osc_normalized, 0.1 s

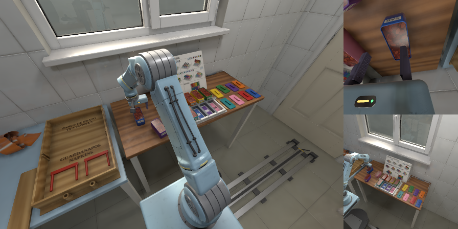R 612 77 108, -1 1 -100, 6 100 1, 64. Base. Camera 11 148 661, 61 -32 -72, -46 -89 0

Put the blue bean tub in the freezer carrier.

[0.022, 0.038, -0.029, 0.000, 0.000, 0.000, -0.78, 0.000, 0.000, 0.000]
